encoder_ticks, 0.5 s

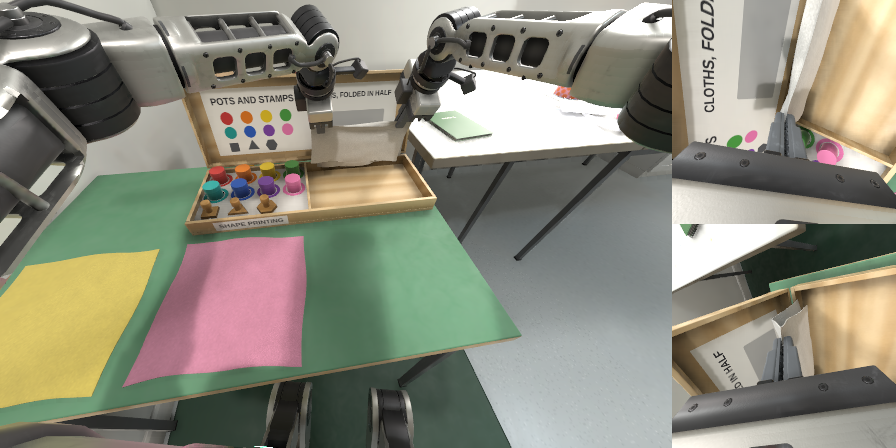R joints 105 14 -110 48 -77 57 -70, 697 -115 153, 50 16 -85, -83 -19 -52, 2. L joints 102 13 -99 62 -104 72 -26, 654 81 152, 53 6 -85, -83 -18 -53, 2. Torso joints 233. Base. Head 4 47. Camera 120 6 386, 68 5 -73, 7 -100 0
3240,2212,794,2594,1176,2696,1249,2,3208,2199,923,2759,866,2868,1751,2,233,0,0,2048,2094,2582

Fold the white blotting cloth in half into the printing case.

3221,2234,780,2641,1157,2663,1285,3,3184,2209,912,2789,854,2857,1781,0,233,0,0,2048,2094,2582
